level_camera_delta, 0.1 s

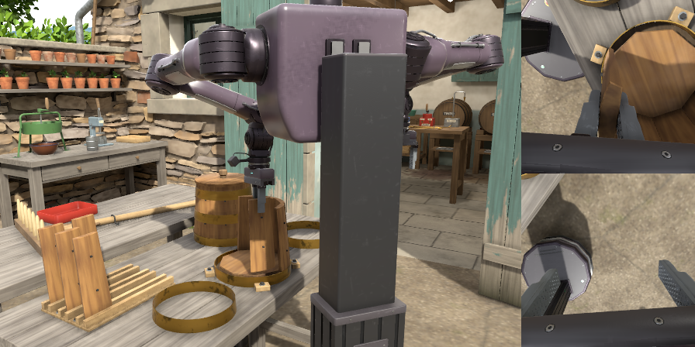R 462 272 1474, -1 100 0, 96 1 27, 110. L -8 355 1263, 0 99 -10, -47 9 88, 16. Base. Camera 594, 0 19 98, 100 1 0

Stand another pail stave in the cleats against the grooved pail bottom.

R501500500 L515505503500500500484 B500500500
